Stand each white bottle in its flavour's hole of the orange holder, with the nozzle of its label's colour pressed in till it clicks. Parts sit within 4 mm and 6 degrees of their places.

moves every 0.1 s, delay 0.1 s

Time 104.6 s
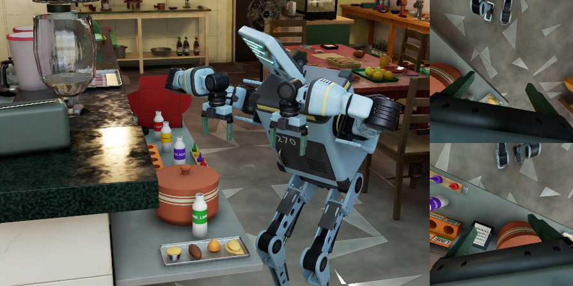C520 R502679757501600500576500435110e461637821 L563671698500600500576501435110e631629666

hold
R500499500
R500498500e498506497 L500501500
R500495500e497509495
R500493500e498506495 Le501496500
R500491500e499502496 Le501495499
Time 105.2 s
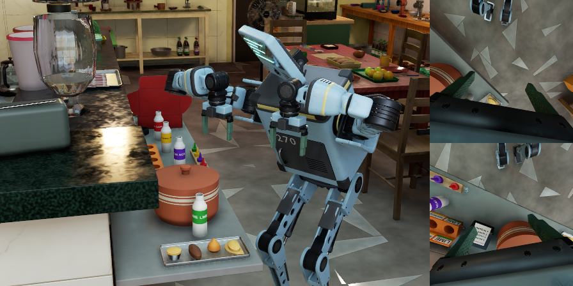C520 R502678757501600500576499435110e461639820 L563671698500600500576500435110e631628666

R500488500e499499496 Le501493499
R500486500e499497496 L500501500e501492499
R500485500e500496496 Le501492499
R500484500e500493497 Le501491500
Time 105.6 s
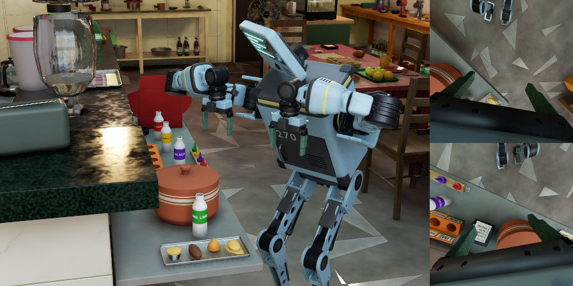C520 R502672757501600500576499435110e460639818 L563671698500600500576501435110e632625666

R500482500e501491497 L500501500e501490500
R500480500e501490497 Le501489500
R500479500499500500500e502489497 Le501488500
R500478500e502488497 Le501488500
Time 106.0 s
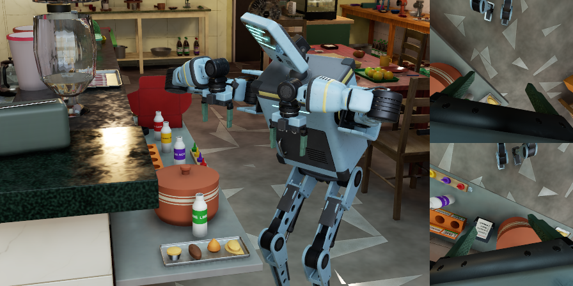C520 R502664757501600500576499435110e461635817 L563671698500600500576501435110e632621666

R500477500e503485497 L500501500e501488500
R500477500e503483498 Le500486501
R500478500e504483499 Le500485502
R500478500500500501500e504482500 Le500485503
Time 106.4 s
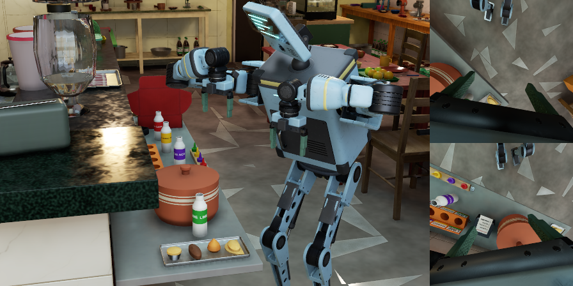C520 R502654757501600499576499434110e462629816 L563671698500600500576500435110e632615666

R500478500e505482500 Le500485503
R501479500e505482501 Le500484504
R500479500e506483502 Le500484505
R500482500e506483504 Le500484506
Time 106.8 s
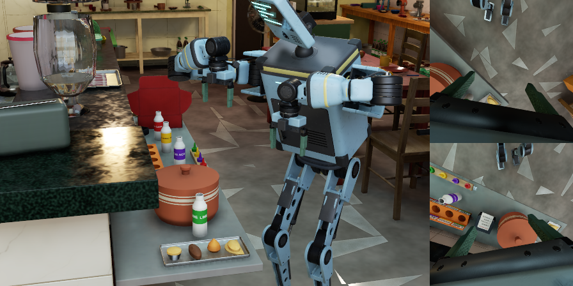C520 R502644757500600499576500434110e464621816 L563671698500600500576500435110e633608667

R500484500e507482505 Le501483507
R500486500e507485505 L500500500e500485508
R500487500e507488504 Le500488507
R500490500e506491503 Le501491506
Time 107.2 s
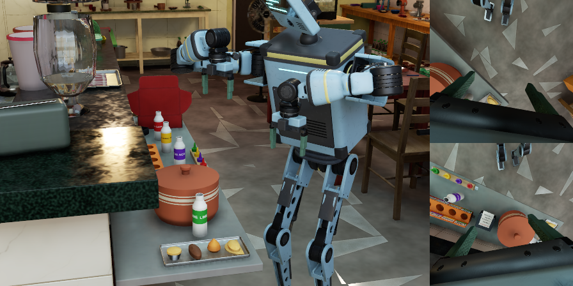C520 R502637757500600499576500434110e467614818 L563671698500600500576500435110e633602670

R500493500e505495502 L500500500e501493505
R500494500500500499500e504497500 L500498500e501494504
R500496499e503499499 L500497500e501495503
Re502502498
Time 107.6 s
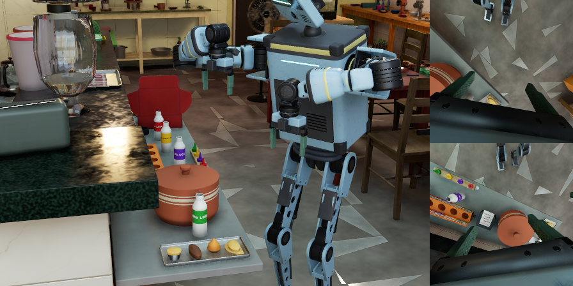C520 R502634757500600500576499434110e469611819 L563671698500600501576501435110e633598673

R500498500500500500500 L500498500
hold
hold
R500499500
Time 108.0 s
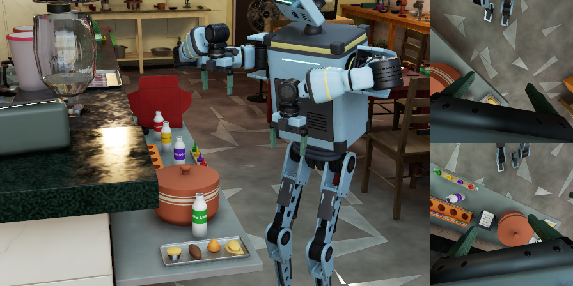C520 R502634757501600500576499434110e470612818 L563671698500600501576500435110e633598673

hold
B501499495
B504498483
B508496467
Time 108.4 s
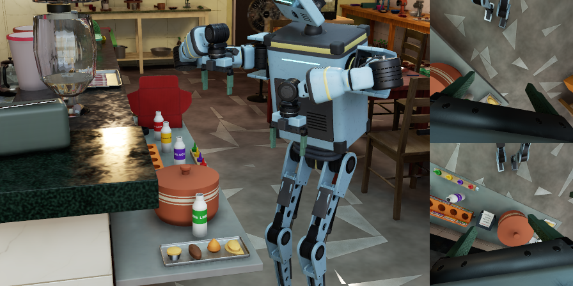C520 R502634757501600500575499434110e470612819 L563671698500600501576501435110e632598673

B512495452
B515493441
B517492434
B518491432
